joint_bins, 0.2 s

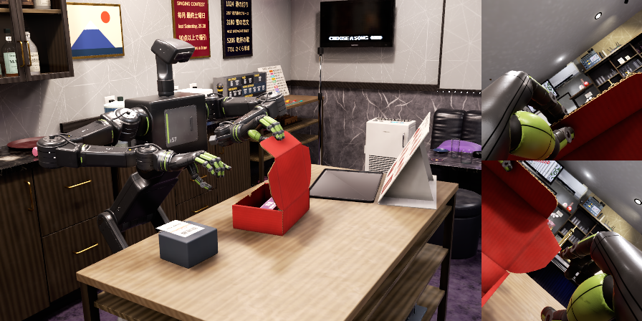R joints 57 81 -65 123 -1 -18 79, 526 -258 173, 69 25 -68, 60 33 73, 57, tips 15 16 124, 21 100 126, 4 76 125, -13 75 121, -28 73 109. L joints 97 8 -103 101 -6 -98 101, 590 -42 266, 91 7 -41, -41 -2 -91, 0, tips 16 -40 123, 19 -53 125, 7 -51 126, -13 -49 122, -28 -49 109. Torso joints 347. Base. Camera 1538 -1261 592, -65 72 -25, 75 67 -3

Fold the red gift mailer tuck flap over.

86 111 165 121 68 111 175 138 128 129 128 128 128 128 128 126 128 128 126 128 128 126 128 118 124 112 124 98 117 139 2 128 128 128 128 128 128 128 129 128 128 128 128 129 129 128 129 128 128 128
